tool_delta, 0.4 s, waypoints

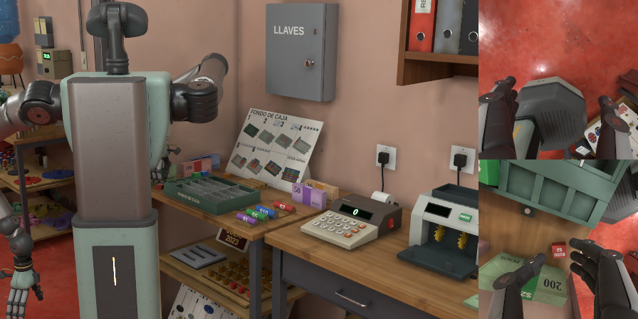R -310 670 2187, 1 100 0, -42 0 -91, 38, tips 0 -28 145, 23 26 146, 0 27 147, -23 26 147. L -727 1010 1779, 0 100 0, 23 0 97, 126, tips 0 76 145, 23 -74 147, 0 -74 147, -23 -74 147. Base. Camera 1518, 0 26 96, 100 0 0

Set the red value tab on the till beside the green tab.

R504503526500500500499t500500500i500499500m500500500r500500500 L500500500500500500500 B500500500
